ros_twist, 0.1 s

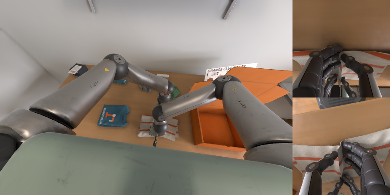R 299 -44 842, 10 0 -100, 8 100 0, 14, tips 0 -17 145, 23 14 147, 0 15 146, -23 14 146. L 420 -54 841, -19 2 -98, -8 -100 0, 1, tips 0 7 143, 23 -6 145, 0 -11 146, -23 -6 145. Base. Head 7 57. Camera 125 8 1564, 53 7 -84, 13 -99 0

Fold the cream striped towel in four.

right_twist: {linear: {x: -0.001, y: 0.002, z: 0.014}, angular: {x: 0.00, y: 0.00, z: 0.00}}
right_gripper: {position: 0.017}
right_thumb: {thumb_x: 0.000, thumb_y: -0.026, thumb_z: -0.001}
right_index: {index_x: 0.000, index_y: 0.027, index_z: 0.000}
right_middle: {middle_x: 0.000, middle_y: 0.027, middle_z: 0.000}
right_ring: {ring_x: 0.000, ring_y: 0.027, ring_z: 0.000}
left_twist: {linear: {x: 0.000, y: 0.000, z: 0.000}, angular: {x: 0.00, y: 0.00, z: 0.00}}
left_gripper: {position: 0.000}
left_thumb: {thumb_x: 0.000, thumb_y: 0.019, thumb_z: 0.009}
left_index: {index_x: 0.000, index_y: 0.000, index_z: 0.000}
left_middle: {middle_x: 0.000, middle_y: -0.020, middle_z: 0.000}
left_ring: {ring_x: 0.000, ring_y: 0.000, ring_z: 0.000}
cmd_vel: {linear: {x: 0.000, y: 0.000}, angular: {z: 0.00}}
head: {pan: 0.00, tilt: 0.00}
